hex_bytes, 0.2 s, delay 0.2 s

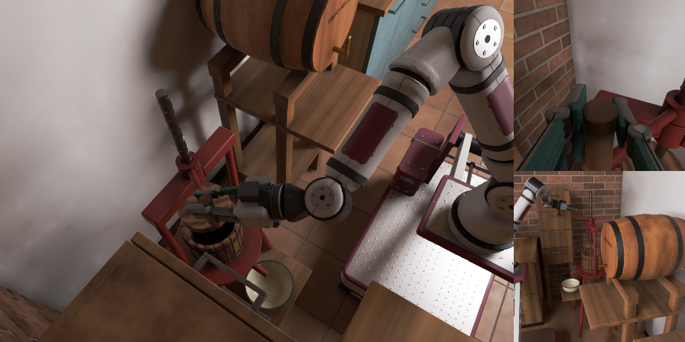R -141 623 333, -93 31 18, 19 0 98, 24. Camera 1785, -5 84 54, 100 6 0

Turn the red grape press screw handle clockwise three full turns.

8A379DA1576E84E823D44
